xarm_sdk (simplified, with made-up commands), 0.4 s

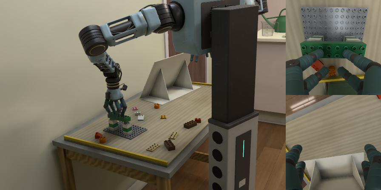R 352 -298 1048, 0 0 -100, 0 100 0, 112, tips 19 -66 131, 19 66 131, -19 66 131, -19 -66 131. L 342 319 883, 0 0 -100, -97 -23 0, 35, tips 18 25 131, 19 -26 131, -19 -16 128, -19 16 128. Base. Camera -916 1060 1465, 77 -55 -32, -60 -79 -7
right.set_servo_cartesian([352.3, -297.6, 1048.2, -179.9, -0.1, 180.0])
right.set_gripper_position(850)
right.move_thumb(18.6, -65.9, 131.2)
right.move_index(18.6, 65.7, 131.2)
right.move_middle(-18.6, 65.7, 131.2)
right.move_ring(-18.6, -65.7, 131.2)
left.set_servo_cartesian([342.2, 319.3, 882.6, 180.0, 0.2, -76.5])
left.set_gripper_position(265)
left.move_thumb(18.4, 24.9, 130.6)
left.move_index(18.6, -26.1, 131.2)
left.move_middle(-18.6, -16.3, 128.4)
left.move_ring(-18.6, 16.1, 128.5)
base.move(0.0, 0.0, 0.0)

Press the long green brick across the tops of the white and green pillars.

right.set_servo_cartesian([352.2, -297.7, 1048.2, -180.0, -0.2, 180.0])
left.set_servo_cartesian([339.3, 317.7, 873.9, 180.4, 0.1, -76.7])
left.set_gripper_position(151)
left.move_thumb(18.4, 17.9, 129.6)
left.move_index(18.6, -15.0, 128.7)
left.move_middle(-18.6, -15.1, 128.9)
left.move_ring(-18.6, 14.8, 129.0)
base.move(0.0, -0.2, 0.0)
